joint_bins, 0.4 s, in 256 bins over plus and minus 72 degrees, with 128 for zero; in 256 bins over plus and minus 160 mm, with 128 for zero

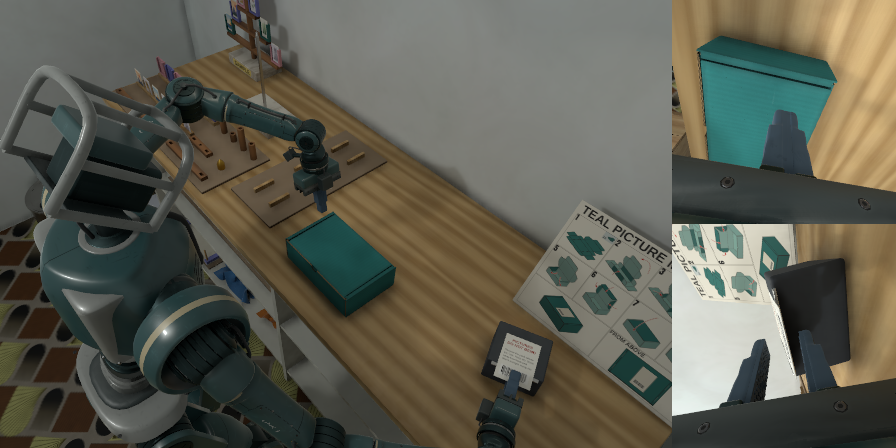R joints 20 32 38 58 89 -70 -173, 546 -542 930, 91 38 -17, -15 -7 -99, 30. L joints 102 22 -108 81 109 -70 -37, 523 61 995, 0 -18 -98, 100 -2 0, 0. Torso joints 428. Base. Camera -51 -691 1941, 44 53 -73, 77 -64 0

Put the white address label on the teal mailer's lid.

128 128 128 128 128 128 128 0 128 128 128 128 128 128 128 0 128 128 128 128
